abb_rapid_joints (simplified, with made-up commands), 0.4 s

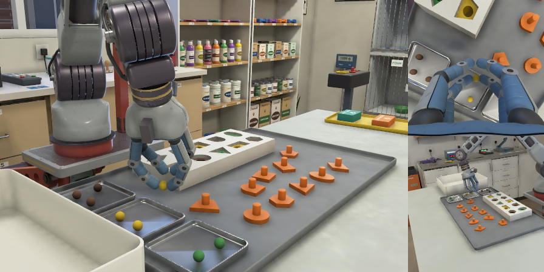R joints 23 33 96 14 67 -59, 798 -148 70, -16 30 -94, 87 49 1, 2, tips 18 -9 146, 18 9 145, -18 13 146, -18 -14 146. Torso joints 356. Base. Camera 1270 -583 318, -64 72 -27, 74 67 1
MoveAbsJ [22.6,32.8,95.9,13.6,67.4,-59.0], v10, fine, tool0;
g_MoveTo 1.8;
Set_thumb [18.4,-9.3,145.6];
Set_index [18.4,8.5,144.9];
Set_middle [-18.4,13.2,146.5];
Set_ring [-18.4,-13.6,146.4];
Set_torso [355.7];
Set_base [0.0,0.0,0.0];

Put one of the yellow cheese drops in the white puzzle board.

MoveAbsJ [16.4,23.6,111.4,16.3,60.4,-55.8], v300, fine, tool0;
g_MoveTo 1.2;
Set_thumb [18.4,-9.0,145.5];
Set_index [18.4,8.2,144.7];
Set_middle [-18.4,8.9,144.9];
Set_ring [-18.4,-9.1,144.8];
Set_base [0.0,0.1,0.0];
